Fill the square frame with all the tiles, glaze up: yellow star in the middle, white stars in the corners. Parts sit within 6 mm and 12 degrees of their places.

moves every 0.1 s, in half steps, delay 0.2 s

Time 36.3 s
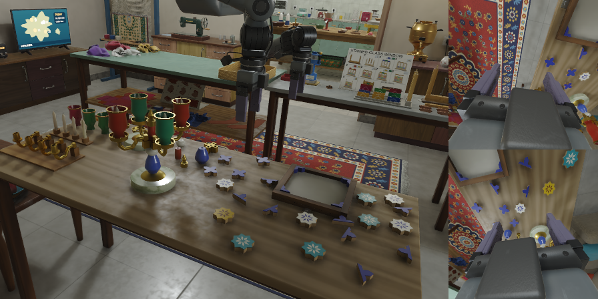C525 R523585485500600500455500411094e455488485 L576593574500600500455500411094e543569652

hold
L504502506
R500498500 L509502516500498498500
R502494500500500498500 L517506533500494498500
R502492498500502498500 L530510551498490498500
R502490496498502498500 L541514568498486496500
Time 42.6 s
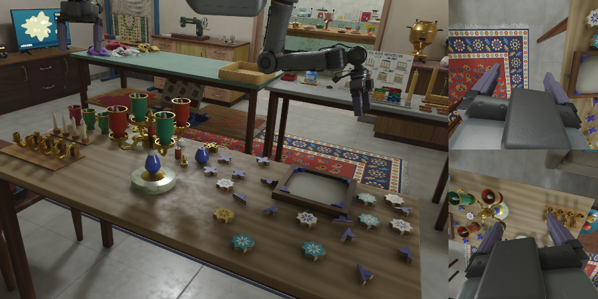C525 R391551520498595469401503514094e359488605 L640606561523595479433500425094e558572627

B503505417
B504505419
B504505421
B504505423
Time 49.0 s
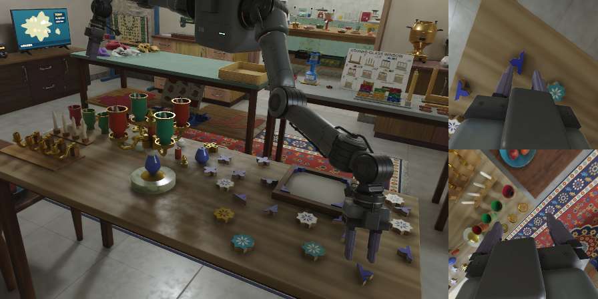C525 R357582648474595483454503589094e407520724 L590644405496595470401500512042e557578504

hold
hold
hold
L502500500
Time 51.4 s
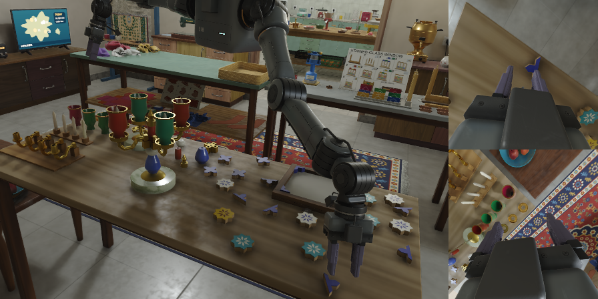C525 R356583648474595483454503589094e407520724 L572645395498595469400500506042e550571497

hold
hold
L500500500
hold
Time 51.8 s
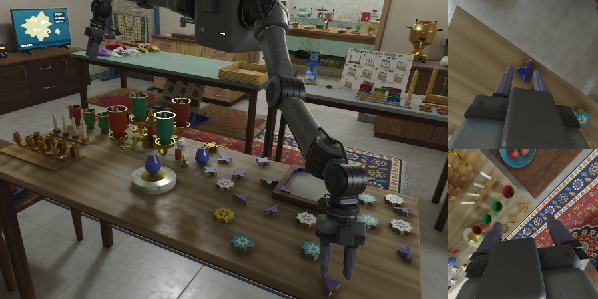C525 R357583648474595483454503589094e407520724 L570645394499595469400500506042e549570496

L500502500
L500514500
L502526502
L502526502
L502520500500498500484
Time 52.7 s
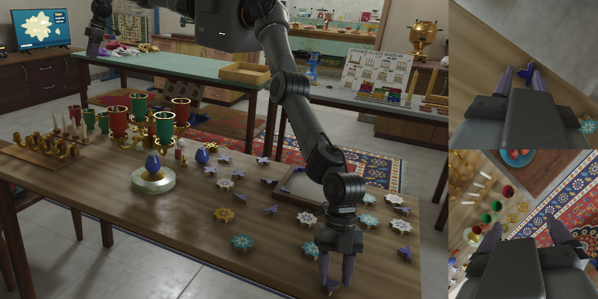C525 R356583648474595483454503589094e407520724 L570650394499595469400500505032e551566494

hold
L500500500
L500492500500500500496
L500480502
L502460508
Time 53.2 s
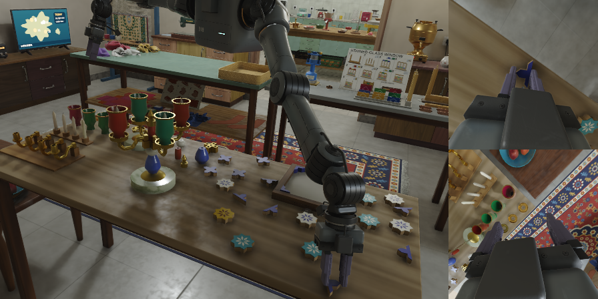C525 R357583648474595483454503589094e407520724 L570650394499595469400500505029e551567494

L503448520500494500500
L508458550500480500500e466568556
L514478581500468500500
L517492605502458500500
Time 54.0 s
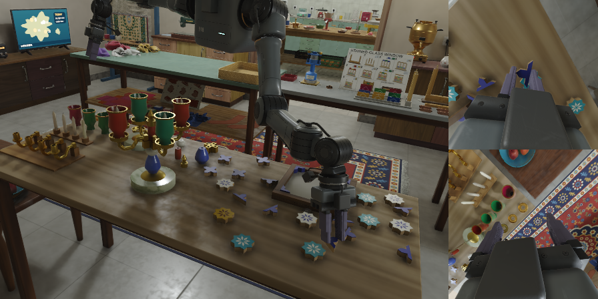C525 R356582648474595483454503589094e407520724 L576638424512595471407500463029e545595524

L523504621502444500500
L521502619502446500500
L521502615502448500500
L519504605502454500500
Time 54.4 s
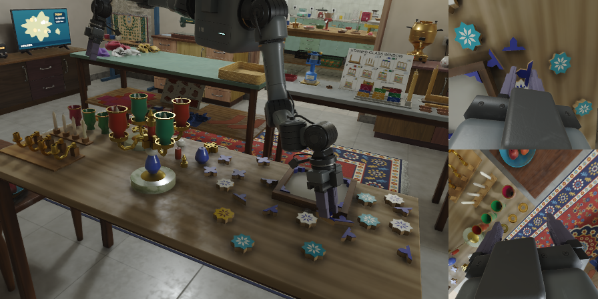C525 R356582648474595483454503589094e407520724 L580639451522595478430500429029e561600545

L516504589500462502500
L513506571500474502500
L510510556502486500500
L506510538
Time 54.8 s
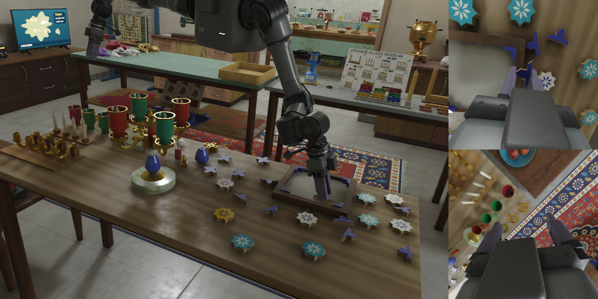C525 R357583648474595483454503589094e407520724 L584639471527595485453499412029e577597559

L503510522
L502508510
hold
hold
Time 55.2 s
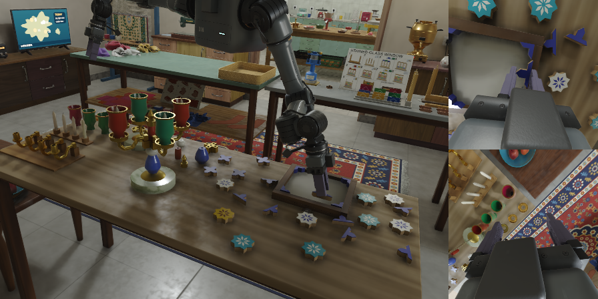C525 R356582648474595483454503589094e407520724 L585641477527595486455500411029e577597564

L500506500500498500500
L500512500
L500514500
L498514500
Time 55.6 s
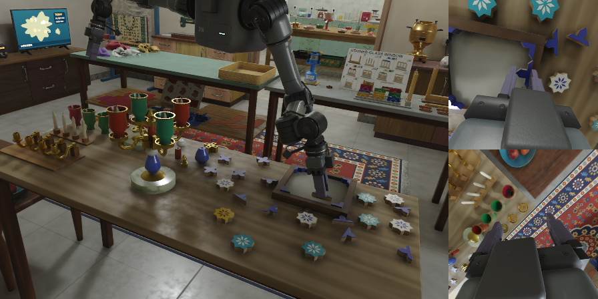C525 R357583648474595483454503589094e407520724 L585643477528595486455500410029e576597564

L500514500
L500512500
L500508500
L502504500500500500510
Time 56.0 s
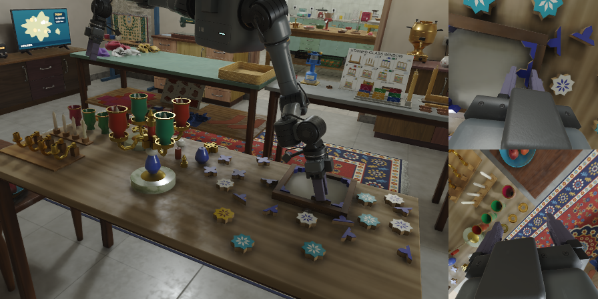C525 R357583648474595483454503589094e407520724 L585646477527595486455500410029e571599564

L500502500500500500505
hold
L500500500
hold
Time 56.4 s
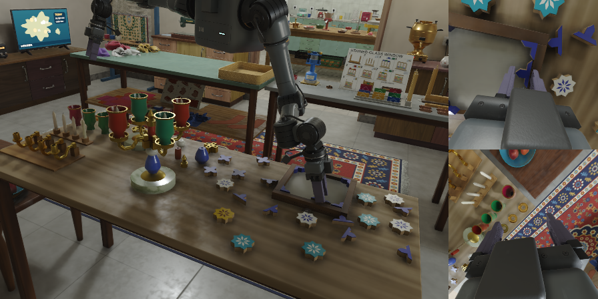C525 R357583648474595483454503589094e407520724 L585646477528595486455500410039e571600565

hold
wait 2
L502490498
L506482494500502500500
L519480475500510500500
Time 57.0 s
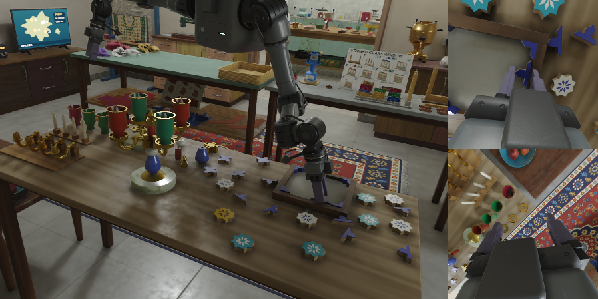C525 R356582648474595483454503589094e407520724 L585646477527595486456500410034e572599564

L532484457500520500507
L542490442500536500500
L547496436500552500500
L549502434500560498500
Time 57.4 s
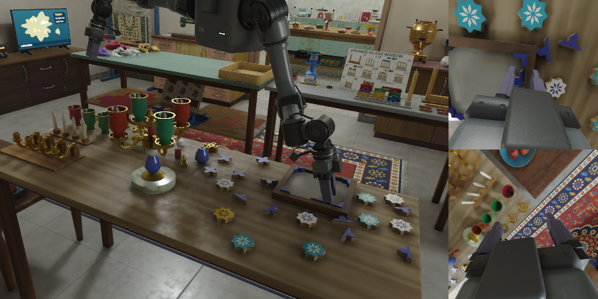C525 R357583648474595483454503589094e407520724 L591642468525595482442500419034e564602558

L551502434500562498500
L551500432500562498500
L551498430498564500500
L551498432498564500500
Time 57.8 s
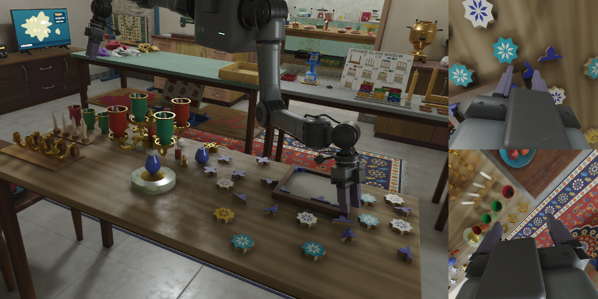C525 R356582648474595483454503589094e407520724 L602642453514595474411500454041e548602541

L551498432498562498500
L549498434498560498500
L547498438500558500500
L544500444500552500500
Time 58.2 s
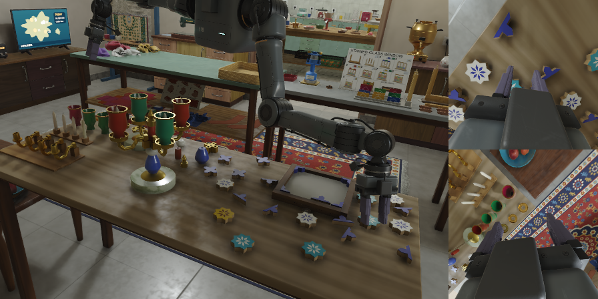C525 R356582648474595483454503589094e407520724 L613643439500595469400500499041e553593522

L542500450498542498500
L536504458498528498500
L528506465500516500500
L519506475
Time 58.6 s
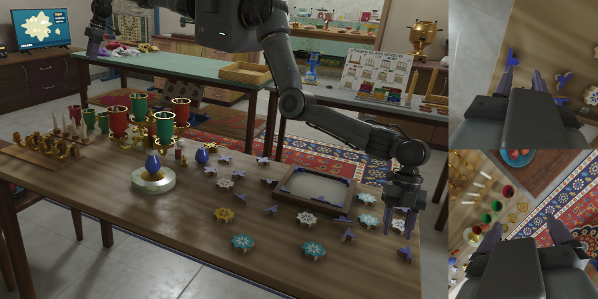C525 R357583648474595483454503589094e407520724 L622643427490595471405500531041e567580511

L511504485500502498500
L504506496
L502502500
hold
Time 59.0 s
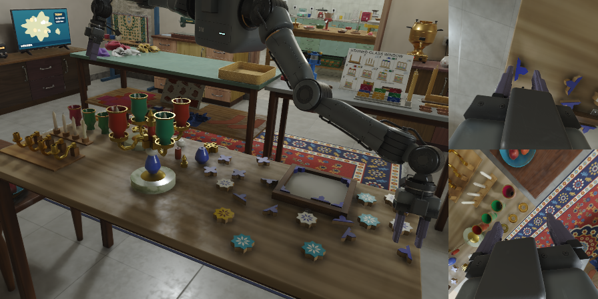C525 R356582648474595483454503589094e407520724 L624645424489595471406500534041e573574507

hold
hold
hold
L500514500
L502526500
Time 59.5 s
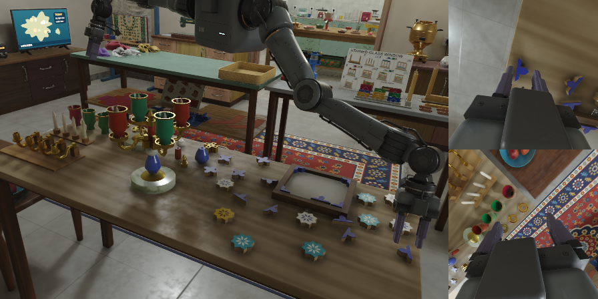C525 R357583648474595483454503589094e407520724 L625644424490595471406500534041e573574507

L502528500
L500520500500500500484
L500510500
hold
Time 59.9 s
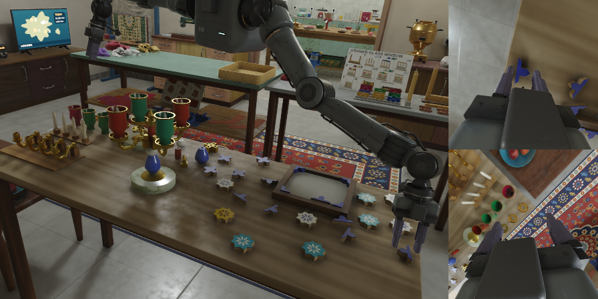C525 R357583648474595483454503589094e407520724 L625649424490595471406500534041e576572507

hold
hold
hold
L498498500
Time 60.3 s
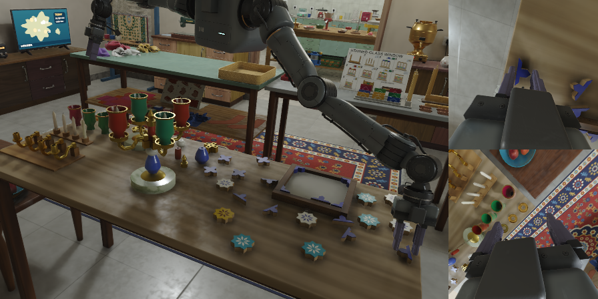C525 R357583648474595483454503589094e407520724 L625650424490595471406500534029e576572507

L500490500
L500476502
L496456510
L487446527
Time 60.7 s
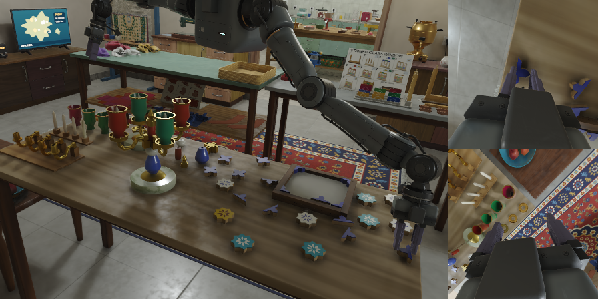C525 R356582648474595483454503589094e407520724 L625649424490595471406500534029e574573507

L473460561500504500500
L462480592500506502500
L453496612500508502500
L451502616500508500500
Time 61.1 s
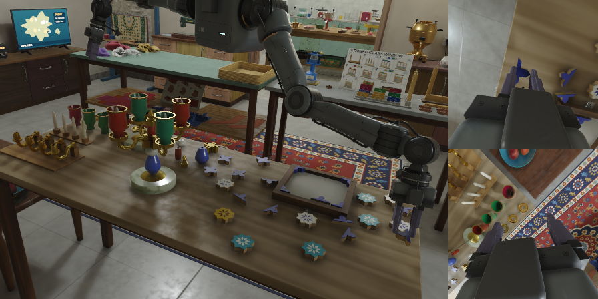C525 R357583648474595483454503589094e407520724 L621639433490595471407501536029e561587516

L451502618502508500500
L451502616502508502500
L457502606502508502500
L462504594502506500500
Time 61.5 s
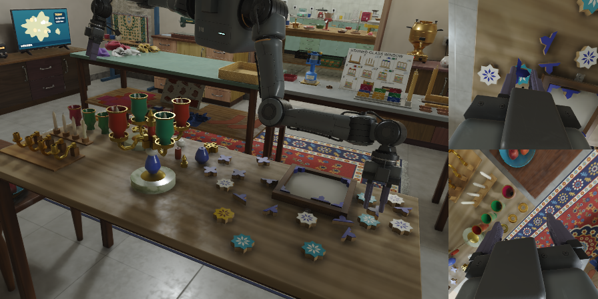C525 R356582648474595483454503589094e407520724 L610638459488595471409501541029e543598530

L469506575500506500500e450512536
L477510559e461506528
L486512539e475502517
L491512522502500500500e484502511
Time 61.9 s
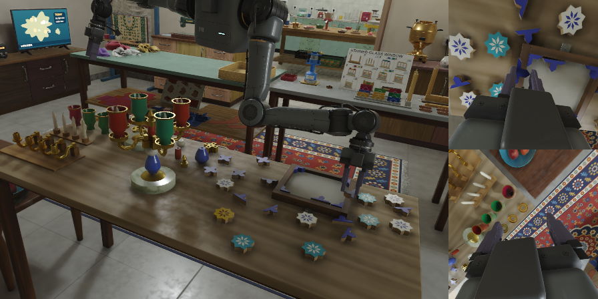C525 R356583648474595483454503589094e407520724 L603639478486595472411501545029e531600537

L496506510e494502506
hold
L500500500
hold
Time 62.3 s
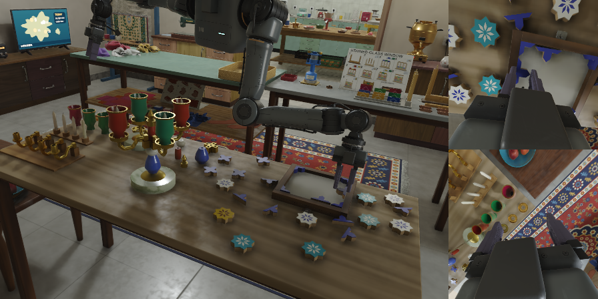C525 R356582648474595483454503589094e407520724 L601641482486595472411500545029e529600539

hold
L500504500
L500510500
L500514500500502500500
L500516500
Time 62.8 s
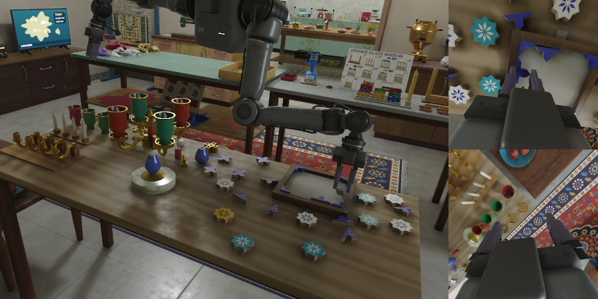C525 R357583648474595483454503589094e407520724 L601642482486595473411500545029e529600539

L502514500
L502512502
L500508500
L500506500500500500510
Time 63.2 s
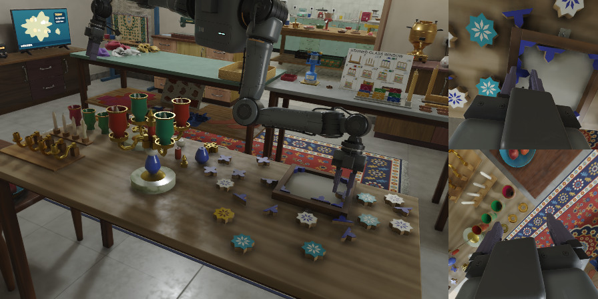C525 R356582648474595483454503589094e407520724 L601645482486595473411500546029e529600539

L500504500500500500505
hold
hold
hold
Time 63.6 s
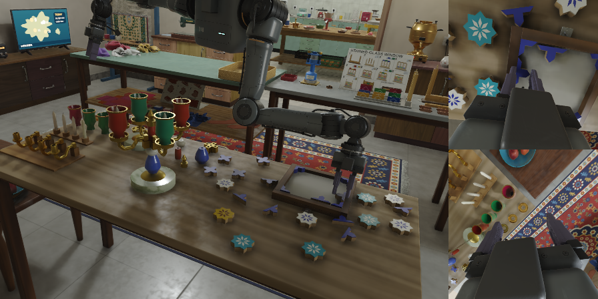C525 R357583648474595483454503589094e407520724 L601646482486595473411500546034e529600539

hold
L500490498
L500482492
L497482468504502498500
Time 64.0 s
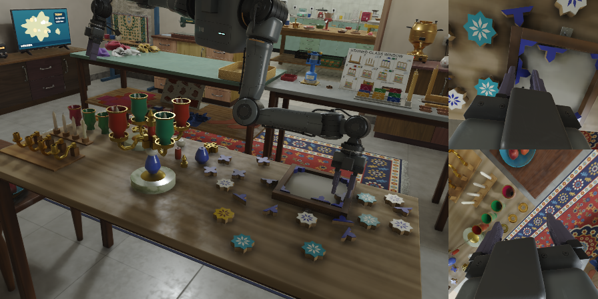C525 R356582648474595483454503589094e407520724 L601645482486595473411500546034e529600539

L491486442510506496507
L491492422514510493500
L490498408518512489500
L488500404517514487500
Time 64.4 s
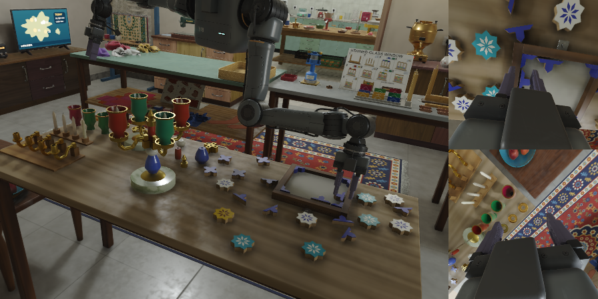C525 R356582648474595483454503589094e407520724 L599642471488597480413500549034e537601539

L486500405518514489500
L486502411518512489500
L491504420514510489500
L493508436508508492500
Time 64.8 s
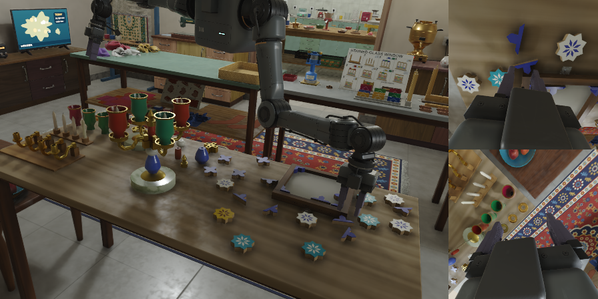C525 R357582648474595483454503589094e407520724 L597643450496600495418500558041e554597531

L494512450504504496500
L495514468
L497512484500500500500
L500506494
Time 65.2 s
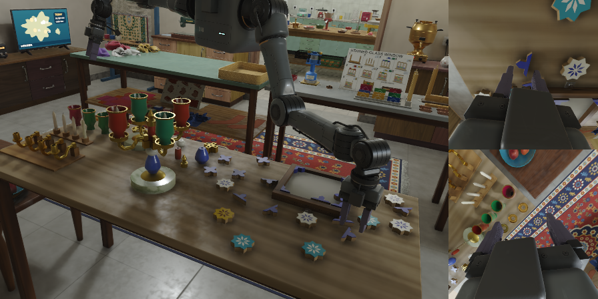C525 R356583648474595483454503589094e407520724 L595645439500600500421500561041e559591522

L500502498
hold
hold
L498510500
L500518500
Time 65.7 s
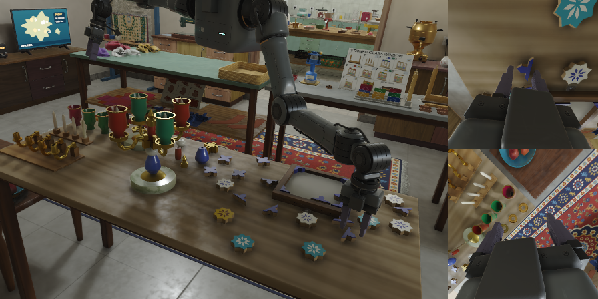C525 R357583648474595483454503589094e407520724 L595646438500600500421500561041e559591521

L500520500
L500514500500500500485
L500508500
hold
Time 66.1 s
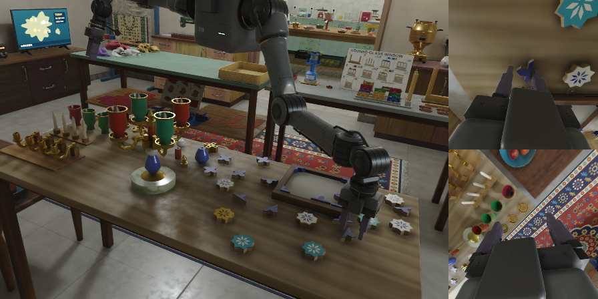C525 R357583648474595483454503589094e407520724 L595650438500600500421500561041e559591521

hold
hold
hold
L500498500
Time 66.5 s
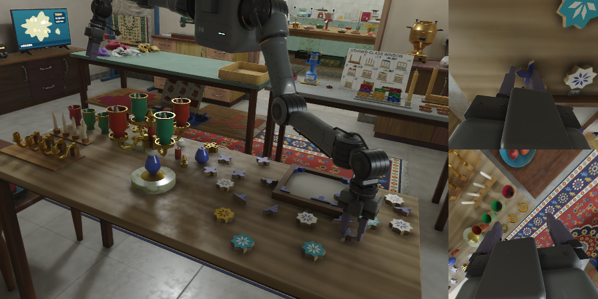C525 R357583648474595483454503589094e407520724 L595650438500600500421500561029e560591521

L500490500500500500496
L498478502
L496460508496494498500
L491448516492484496500
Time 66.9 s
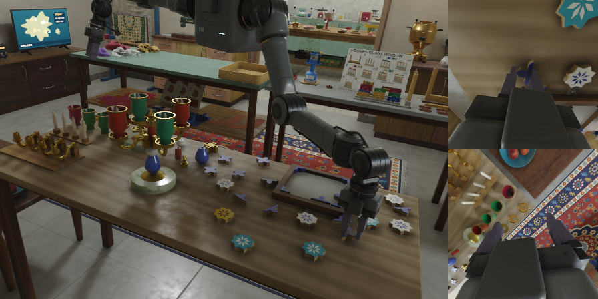C525 R357583648474595483454503589094e407520724 L595648438500600500421500561029e559591521

L483460531490464498500
L478480541490448498500
L474492547492440498500
L474498549492436500500
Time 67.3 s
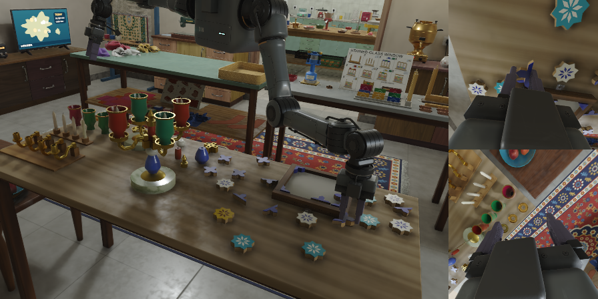C525 R357583648474595483454503589094e407520724 L592639444503600493408506538029e555597531

L474500549492436502500
L472500551494436502500
L472502551496436504500
L474502551496438506500
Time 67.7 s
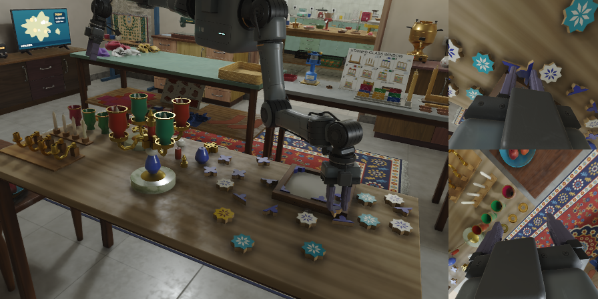C525 R356582648474595483454503589094e407520724 L586639455507599489401506490029e553602545

L472500551496438506500
L472500551498438506500
L474500549498438506500e510502550
L474500547498440506500
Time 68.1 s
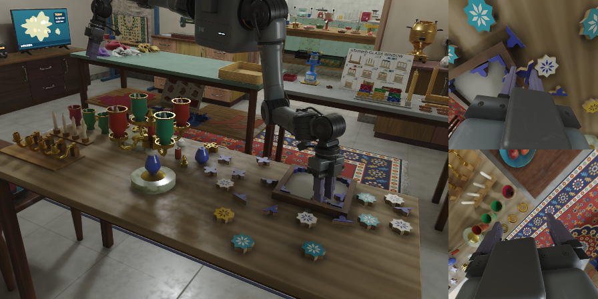C525 R356582648474595483454503589094e407520724 L580639467508599490417501444029e556603557

L476502545500446508500
L478504541504456510500
L478506539506468510500
L480508537506478508500
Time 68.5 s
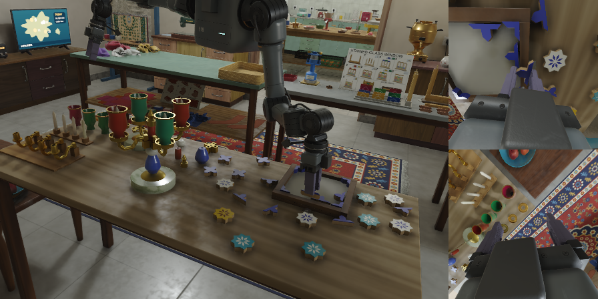C525 R356582648474595483454503589094e407520724 L574639477505600493446497416029e557603565

L483508529508488506500
L489506519508498506500
L496504508
L500502502502500502500
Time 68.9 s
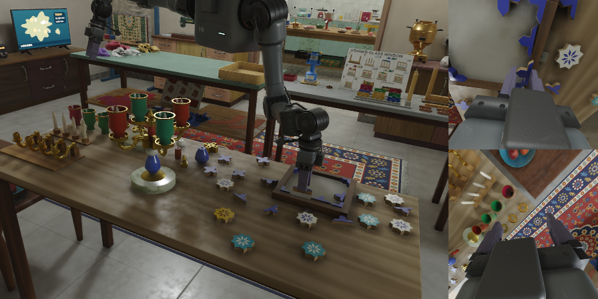C525 R356582648474595483454503589094e407520724 L570641484501600499455500411029e557603569

hold
hold
L498506500
L498512500
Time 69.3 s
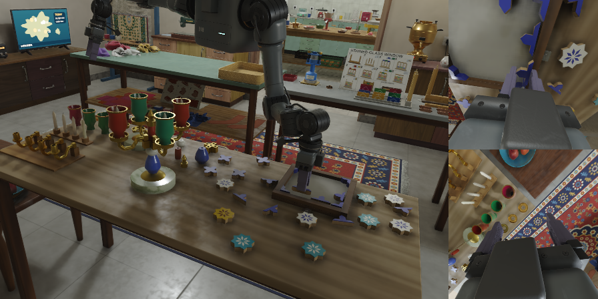C525 R357583648474595483454503589094e407520724 L570641484500600500455500411029e557603568

L498518500
L500518500
L500516500
L500514500
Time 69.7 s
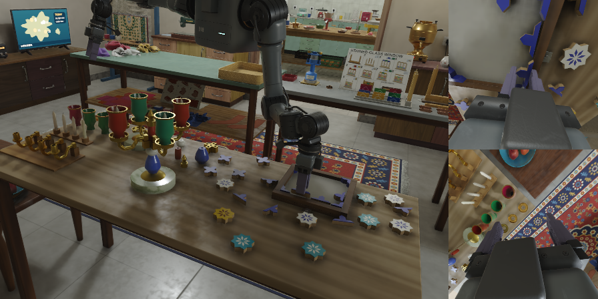C525 R356582648474595483454503589094e407520724 L570645484500600500455500411029e555604569

L502508498
L502504500500500500510
L500502500500500500505
hold
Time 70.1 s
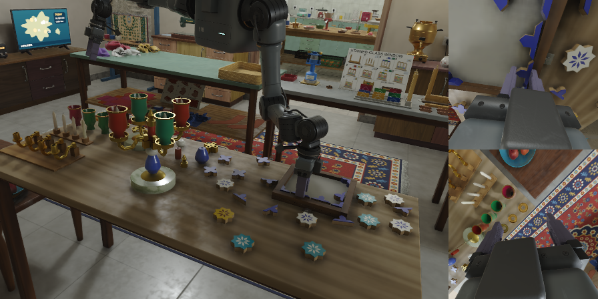C525 R356582648474595483454503589094e407520724 L570647484500600500455500411029e554604569

hold
hold
hold
hold
